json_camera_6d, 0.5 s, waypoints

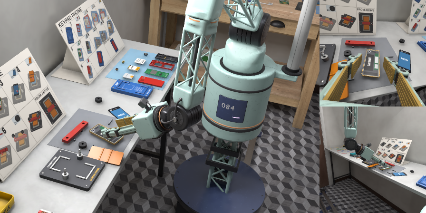R -165 79 1630, -72 16 68, 57 -43 70, 71. Camera 1051, 7 -82 -56
{"arm": {"position": [-0.165, 0.079, 1.630], "rotation": [-0.402, -0.888, -0.223, 0.566, -0.433, 0.702], "gripper": 0.071}}

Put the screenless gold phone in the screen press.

{"arm": {"position": [-0.172, 0.096, 1.647], "rotation": [-0.407, -0.885, -0.226, 0.560, -0.437, 0.704], "gripper": 0.071}}
